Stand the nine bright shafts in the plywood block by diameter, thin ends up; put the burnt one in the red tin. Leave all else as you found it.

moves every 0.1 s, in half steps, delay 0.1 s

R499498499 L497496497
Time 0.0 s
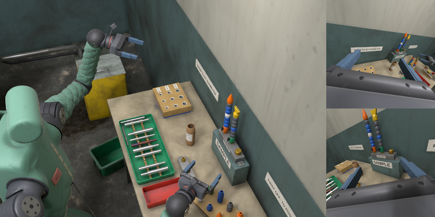C545 R541813476557507582582498443110e449892359 L470767615596519481481498402110e374867665

R499494499 L497494497
R497486497e501490504 L497486497e499490499
R497476497e500480503 L499476499e499480499
R497466497e500468503 L496466498e499470499
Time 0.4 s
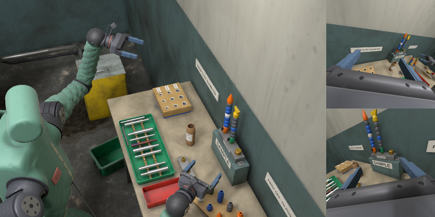C545 R541810476557507582582498443110e449889359 L470764615596519481481498402110e374864665

R497460500e503464503 L496458498e500464500
R499450499e507456505 L497448497e501452504
R499448499e507456505 L497448497e501450504
R497450497e506458503 L497450497e500454503
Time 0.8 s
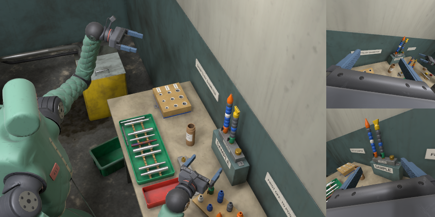C545 R541802476557507582582498443110e450883359 L470756615596519481481498402110e374857666

R497454497e503460503 L499454499e499458501
R499460499e500462503 L497460497e499464499
R499460499e501462504 L497458497e499462499
R497456497e501460504 L497454497e500460500
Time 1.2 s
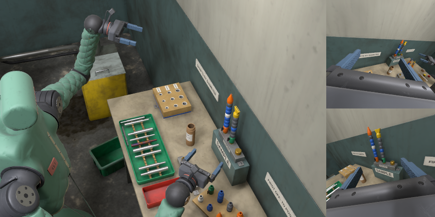C545 R542793476557507582582498443110e450873359 L470747615596519481481498402110e374847666

R497454497e503458503 L497452497e500458500
R497456500e503458503 L497456497e499460499
R497458500e501460504 L497458497e497462500
R497454497e501460504 L496454498e497458500
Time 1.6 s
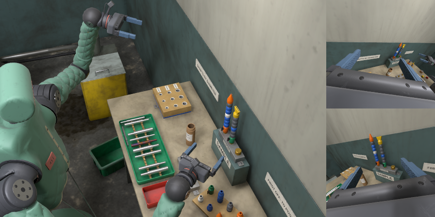C545 R541782476557507582582498443110e450862359 L470736615596519481481498402110e374836666

R497454497e503458503 L496454498e500458500
R497458497e501460501 L497458497e499462499
R497456497e503460503 L497456497e500460500
R499456499e503460506 L497456497e500460500
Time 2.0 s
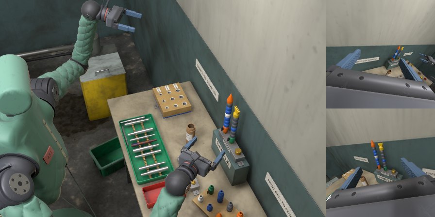C545 R541773476557507582582498443110e450853359 L470727615596519481481498402110e374827666

R499458499e501462504 L497456497e499462499
R497456497e501460504 L497454497e499458499
R497456497e503458503 L497454497e497458500
R497458497e503460503 L497458497e499462499
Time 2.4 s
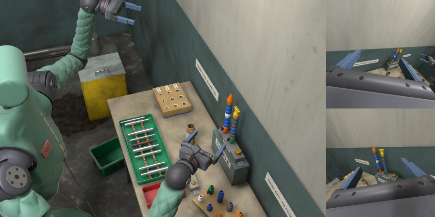C545 R541764476557507582582498443110e450844359 L470718615596519481481498402110e374818666

R497462497e500462503 L497462497e497466497
R497472497e496470504 L497472497e496478493
R499482499e498482504 L496482498e499486496
hold
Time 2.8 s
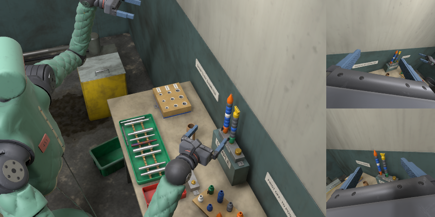C545 R541758476557507582582498443110e449838359 L470712615596519481481498402110e374813665

L499496499
hold
hold
hold
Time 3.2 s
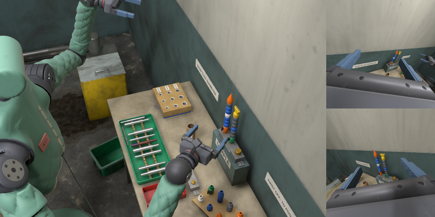C545 R542758476557507582582498443110e449837359 L470712615596519481481498402110e374812665

B499500500
B492497500
B481493500
R489492494 B470489500
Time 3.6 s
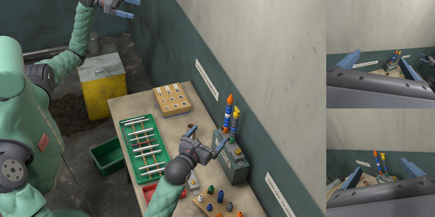C545 R540759476557508582582499443110e448837358 L469713615596519481481497402110e372812664

B459485500
B451482501
B446481501
B441479501
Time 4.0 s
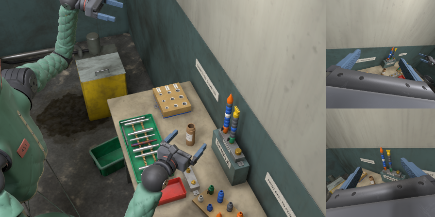C545 R519757468556507582582498443110e431837351 L447711607596519481481498402110e356812658

B439479500
B441479500
B447481500
B453483501
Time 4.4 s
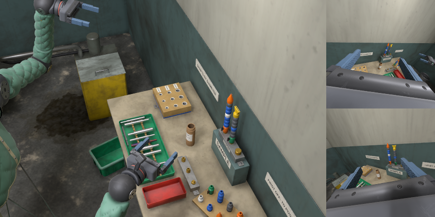C545 R491758458556507582583498444110e400837340 L419711597596519481481498402110e324812647

B462486501
B472490500
B483494500
hold
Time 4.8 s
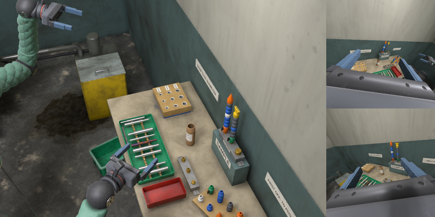C545 R479758454556507582583498444110e389837337 L407712593596519481481498402110e312812643

hold
hold
hold
hold
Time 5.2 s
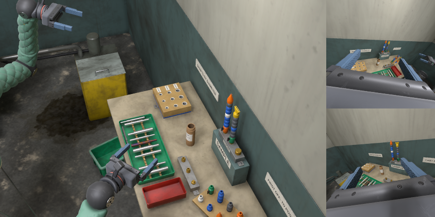C545 R480758454556507582583499444110e387837336 L408712593596519481481497402110e310812642

R493494495 L503496489500500497500
L525502483499502496500
L552510471493508490500
L571514459487514485500
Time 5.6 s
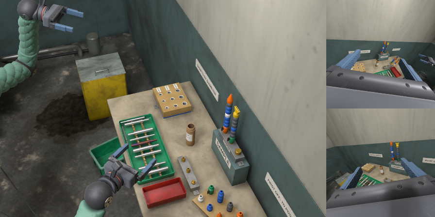C545 R479758454556507582583498444110e387837336 L413713589596515478478496402110e312813641

R499498499 L582524447483524491500
L588532439482536501500
L582544439485542516500
L575554440489546529500
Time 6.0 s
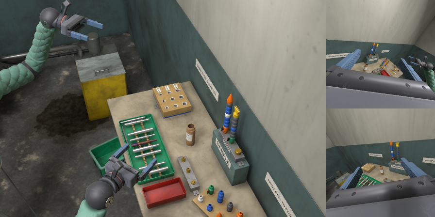C545 R479758454556507582583498444110e387837336 L430720579590510458459485410110e316816640

L566564445494546538500
L556572452501542543500
L544580460508536544500
L534584463514532542500e525402531
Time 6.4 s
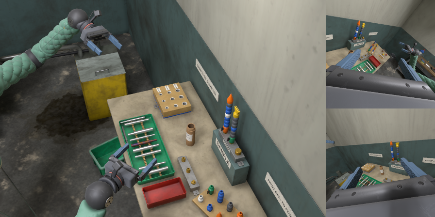C545 R479758454556507582583498444110e387837336 L446738567562536430439466428110e323797647

L522592474521522541500e527406524
L516604482529510541500e532432514
L509610492537494534500
L503610500544478525500
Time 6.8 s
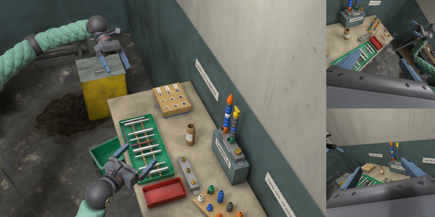C545 R479758454556507582583498444110e387837336 L451761563542564436444463426110e328781651

L497602506548464514500
L494584511547454504500
L491570514543454496500
L490558512531462493500
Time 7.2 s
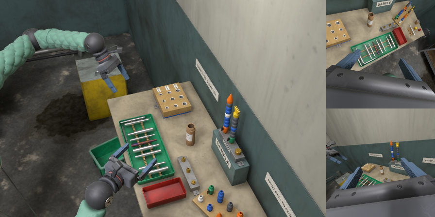C545 R479758454556507582583498444110e387837336 L450781565552582476472490404110e328775652

L490544509520474492500
L491526505510486496500
L493508501
L496502498
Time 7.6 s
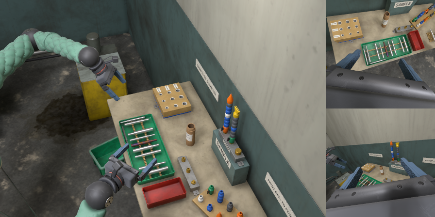C545 R479758454556507582583498444110e387837336 L449788567557582491484500401110e326775652

L499498499501500499500
L499498499
hold
hold
hold
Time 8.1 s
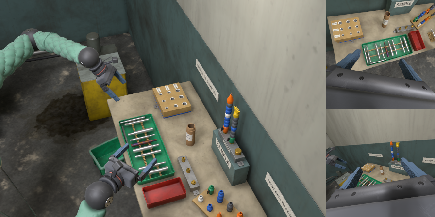C545 R479758454556507582583498444110e387837336 L449789567557582491484500401110e326776652

hold
hold
L494492497
L493492495
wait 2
L506506492500500503460
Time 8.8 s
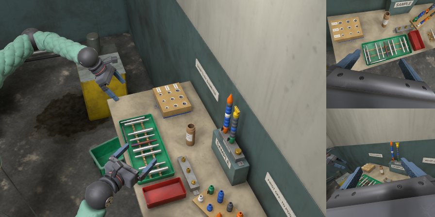C545 R479758454556507582583498444110e387837336 L449788566557582491484500401110e326775652

L516518485500498506460
L529538476498492515460
L538556468496488528460
L547572460495484537460
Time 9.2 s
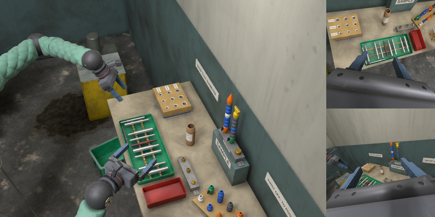C545 R479758454556507582583498444110e387837336 L454795563550586492488497401056e341789645

L549582456495482542500
L549586453494480546500
L547584454494480546500e605546426
L545586454494482546500e596512439
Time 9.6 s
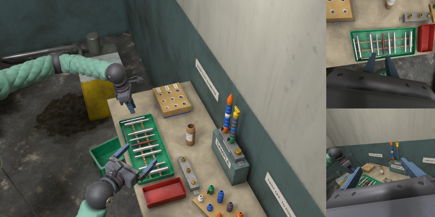C545 R479758454556507582583498444110e387837336 L464811555524597492502492400027e359802634

L543586455494480546500e593480451
L540584458495480545500e587476450
L537582461495482542500e581490443
L527576467496486534500e561514445
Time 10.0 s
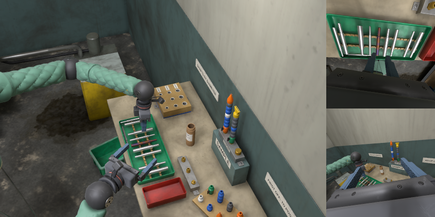C545 R479758454556507582583498444110e387837336 L475834544485598488522492403027e382799620

L515564475495488524500e540516458
L503540486498494513500e527502476
L499514496500498503500e516490491
L497504497
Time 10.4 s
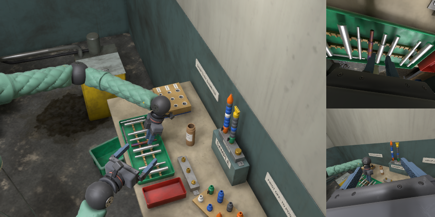C545 R479758454556507582583498444110e387837336 L478847540470594484530493405027e387799616

L497500497
hold
L499498499
hold
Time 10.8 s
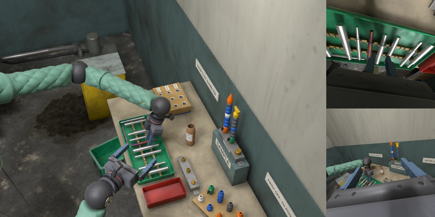C545 R479758454556507582583498444110e387837336 L478847540471594484530493405027e387799616

hold
L494506497
L493518495
L490530495
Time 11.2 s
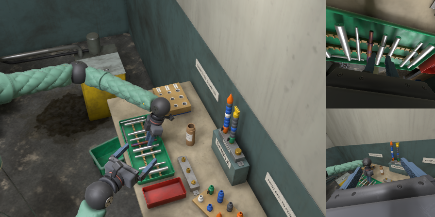C545 R479758454556507582583498444110e387837336 L478849540471594484530493405027e386800616

L489534494
L488532492
L489524494
L492516497
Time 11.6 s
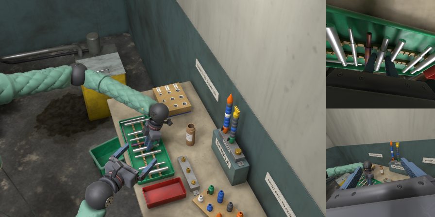C545 R479758454556507582583498444110e387837336 L476857539471594484530493405027e385803616

L494510497500500500493
hold
L497500497
hold
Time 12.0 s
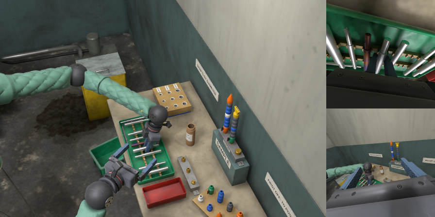C545 R479758454556507582583498444110e387837336 L475859538471594484530493405020e384804615

L499496499501500499480
hold
L499494499
L499482499
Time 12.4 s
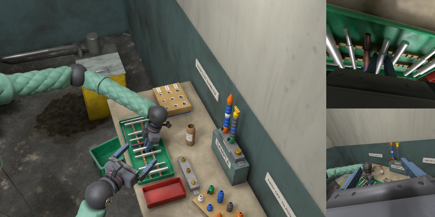C545 R479758454556507582583498444110e387837336 L475859538471594484530493405019e384804615

L500466503
L508444520500500494500
L516428545502502485500
L529430574507504469500
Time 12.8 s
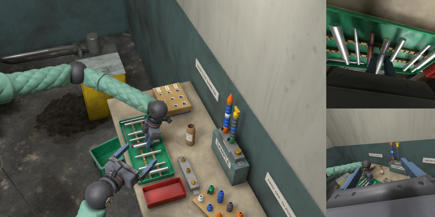C545 R479758454556507582583498444110e387837336 L477851542474595485530493405019e384801617

L541444593509504457500
L546456601511504450500
L549462607511506447500
L549468607511506447500
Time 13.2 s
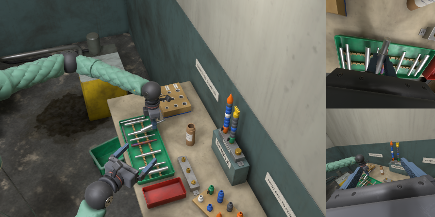C545 R479758454556507582583498444110e387837336 L487840565512599493522490403019e371791631

L550470609511504447500
L549472607511504447500
L549474610512506445500
L547474611512506445500
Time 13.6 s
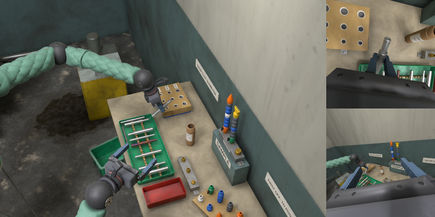C545 R479758454556507582583498444110e387837336 L497835587545589499516491402019e359787639

L546476610511506447500e452492522
L546478610511504447500e458496516
L547478611511504444500e466508510
L543482607511506447500e477522502
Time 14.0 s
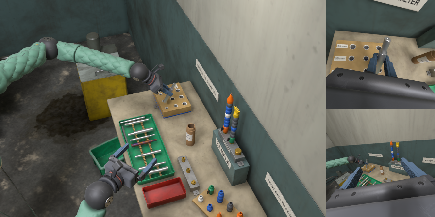C545 R479758454556507582583498444110e387837336 L508830611576565503509494401019e346784645

L542488608512504448500e489536494
L534498591507502461500
L524512570505502473500
L512514540503502486500
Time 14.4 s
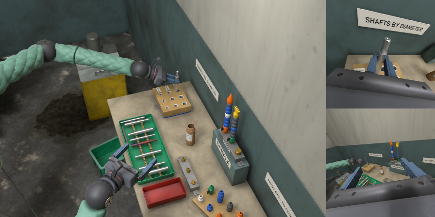C545 R479758454556507582583498444110e387837336 L517829633593537504504499400019e341788646

L502512514
L499504501e512528486
Le513524488
hold
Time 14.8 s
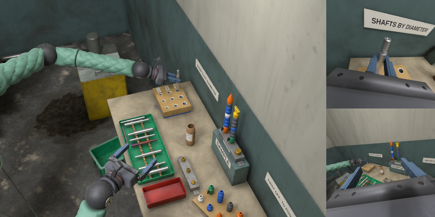C545 R479758454556507582583498444110e387837336 L518832636594533503503500400019e341793644

hold
hold
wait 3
L496494496
hold
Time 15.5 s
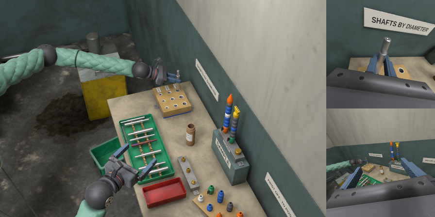C545 R479758454556507582583498444110e387837336 L518832636594533503504500400019e341794644

hold
hold
L496498498
L496500498499498499500
L497502497
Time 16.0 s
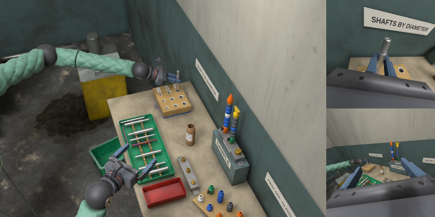C545 R479758454556507582583498444110e387837336 L518832636594533504504500400019e341795643

L497506497
L497506497
L497506497
L496504498
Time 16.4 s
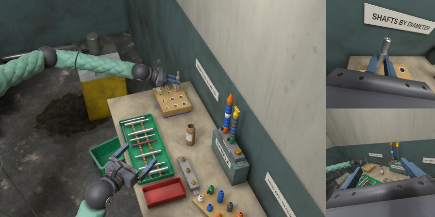C545 R479758454556507582583498444110e387837336 L518835636594533504504499400019e341797643

L496504498
L496506498e512518489
L497510497e515522487
L497508497e513518488
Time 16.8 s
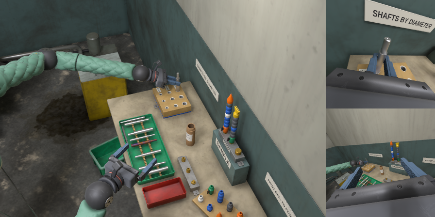C545 R479758454556507582583498444110e387837336 L518837636594532504504500400019e341800642

L497506497e513512491
L497508497e513512491
L497506497e513510491
L497504497e513512491
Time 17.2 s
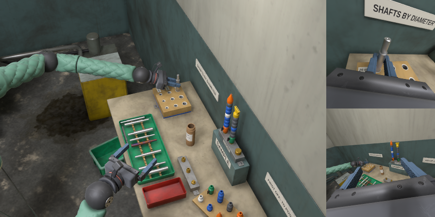C545 R479758454556507582583498444110e387837336 L518840636594533504504500400019e341802641

L497504497e513516488
L497506497e513518488
L497506497e513518488
L496508496e513518488
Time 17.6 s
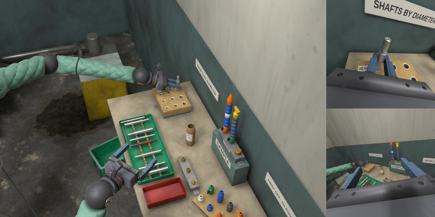C545 R479758454556507582583498444110e387837336 L518842636594533504504499400019e341805639

L497506497e512514489
L496504498
L496502498
L497500497500500500513
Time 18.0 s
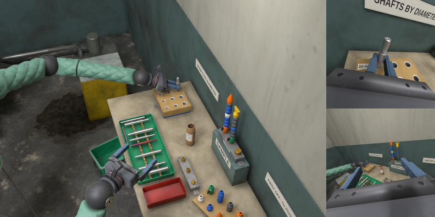C545 R479758454556507582583498444110e387837336 L518844636594533504504499400019e341807639

L497498497
hold
hold
hold
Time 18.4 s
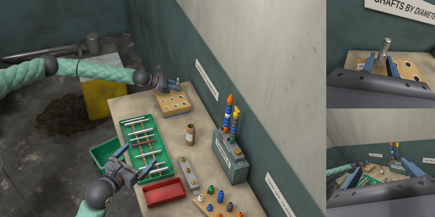C545 R479758454556507582583498444110e387837336 L518845636594533504504499400032e341807639

hold
hold
hold
L483492496
L468486494501502499500
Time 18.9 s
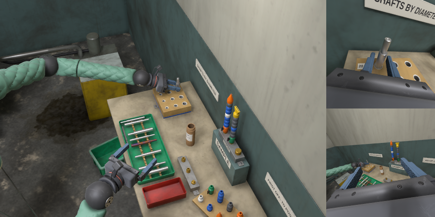C545 R479758454556507582583498444110e387837336 L518845636594533504504499400032e340807639

L444478486506506500500e461494514
L426474472515512502495e449474525
L427476458532526506500e460426539
L436480450545540508500e481388544
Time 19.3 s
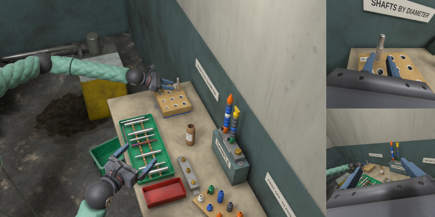C545 R479758454556507582583498444110e387837336 L508842634594533501500505400032e330804643

L446488449548542508500e497392535
L450492451548542508500e502406526
L456496451545540508500e506430516
L457494450544538506500e507446510
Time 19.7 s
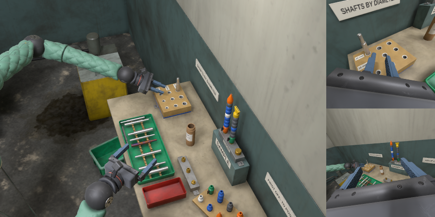C545 R479758453556507582583498444110e387837336 L495839622590542485466541415027e325778652

L457494444545538508500e505462506
L456492440549542509500e506476503
L456496434550546511500e508488500
L458498433552548510500
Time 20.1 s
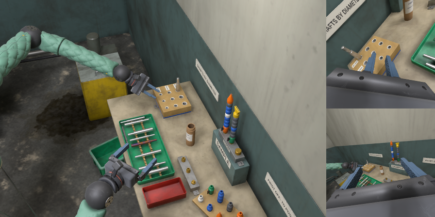C545 R479758454556507582583498444110e387837336 L486839611581554476442563448027e324770654

L459498434555548510500
L461500436555548510500
L462498437553546508500
L462500437553546508500
